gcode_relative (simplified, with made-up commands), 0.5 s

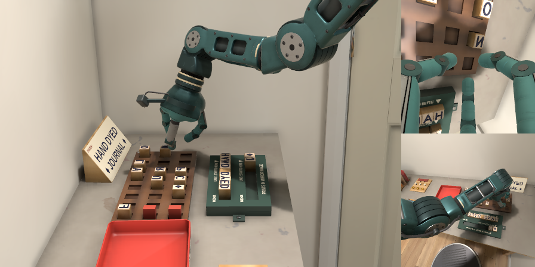R 335 -489 78, 3 -47 -88, -64 -69 35, 35, tips 0 -26 153, 22 12 152, -23 13 153. Camera 713 736 601, -31 -87 -37, -94 35 -3

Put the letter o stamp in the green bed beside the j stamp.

G91 G1 X5.7 Y-4.2 Z-2.3 A7.4 B3.3 C-6.1 S34.8
